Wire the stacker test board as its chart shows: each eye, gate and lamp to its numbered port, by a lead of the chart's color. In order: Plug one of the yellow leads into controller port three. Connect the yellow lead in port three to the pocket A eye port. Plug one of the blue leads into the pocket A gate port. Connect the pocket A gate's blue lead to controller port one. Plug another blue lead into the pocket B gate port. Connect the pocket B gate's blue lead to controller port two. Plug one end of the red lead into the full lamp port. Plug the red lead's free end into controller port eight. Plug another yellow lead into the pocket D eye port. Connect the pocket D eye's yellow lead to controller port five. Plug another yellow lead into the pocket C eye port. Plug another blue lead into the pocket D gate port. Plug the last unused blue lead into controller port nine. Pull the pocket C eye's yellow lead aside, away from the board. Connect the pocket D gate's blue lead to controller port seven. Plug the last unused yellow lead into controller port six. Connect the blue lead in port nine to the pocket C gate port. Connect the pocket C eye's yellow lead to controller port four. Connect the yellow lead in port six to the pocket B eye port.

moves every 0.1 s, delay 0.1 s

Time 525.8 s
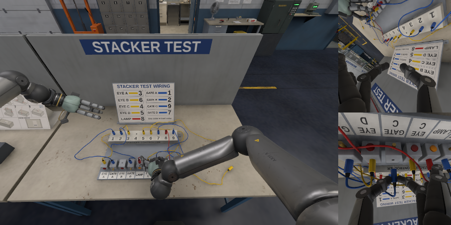C545 R489673331483562577402500479009t500485644i523587642m500512645r477578645e571595312 L417619371573565522438549562023t500521645i523398629m500481647r477401633e374562280 E500545

R501508499
hold
hold
hold
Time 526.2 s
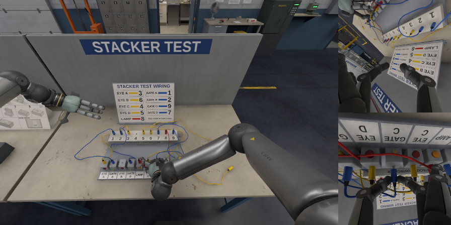C545 R489676331483562577402500479009t500485644i523587642m500512645r477577646e570594312 L417619371573565522438549562023t500521645i523398629m500481647r477401633e374562280 E500545

hold
hold
R500502498t500515494i500502499m500477489
R500503498t500516493m500476488
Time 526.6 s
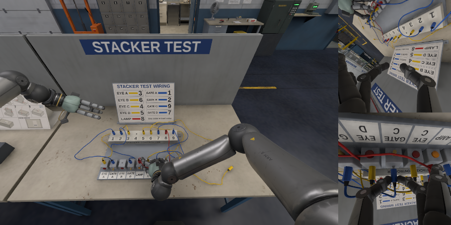C545 R489676331483562577402500479009t500485644i523587641m500512645r477577646e570595312 L417619371573565522438549562023t500521645i523398629m500481647r477401633e374562280 E500545

R501503498500499500500
R501503498
R501503499500500500500
hold
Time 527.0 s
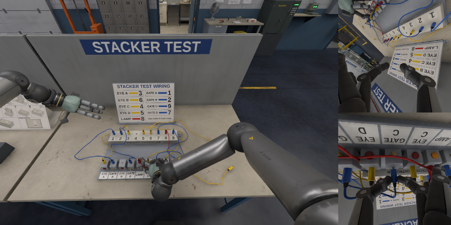C545 R489677331483561577402499478009t500485643i523588640m500512645r477577646e569594313 L417619372573565522438549562023t500521645i523398629m500481647r477401633e374563280 E500545

hold
hold
hold
R501503498t500520490m500470483
R501505498t500521490m500469482
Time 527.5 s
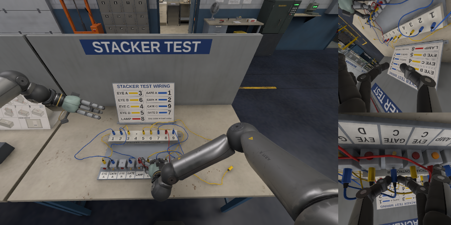C545 R489677331483561577402499479009t500485643i523588640m500512645r477577645e568594313 L417619372573565522438549562023t500521645i523398629m500481647r477401633e374563280 E500545

R501507499
R501509500t500521490m500468482
R500511500
R500511500500500500500
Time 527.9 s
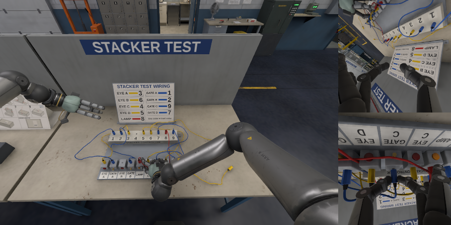C545 R489679332483561577402499479008t500486643i523588640m500512645r477577645e567593313 L417619372573565522438549562023t500521645i523398629m500481647r477401633e374563281 E500545

hold
hold
hold
hold
